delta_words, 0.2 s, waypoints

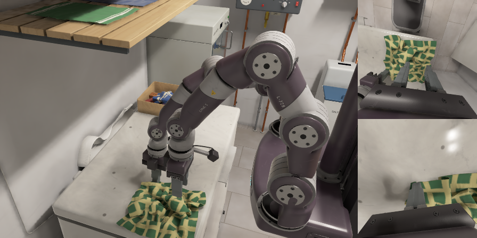R -67 797 806, -4 99 -9, 92 0 -40, 0. L 18 640 621, 0 100 -1, -33 0 -94, 40. Base. Camera 812, 1 54 84, 100 -2 0

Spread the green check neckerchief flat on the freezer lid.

R left 1 up 5 away 1 tipaway 0 L right 0 B500500500
